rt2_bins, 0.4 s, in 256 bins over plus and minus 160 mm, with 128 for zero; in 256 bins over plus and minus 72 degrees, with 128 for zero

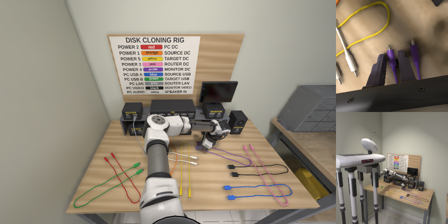R 772 -99 18, 10 39 -91, 97 -25 0, 23. Base. Camera 255 14 678, 78 13 -61, 16 -99 0

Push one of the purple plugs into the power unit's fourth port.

0 128 128 125 128 128 127 255 128 128 128
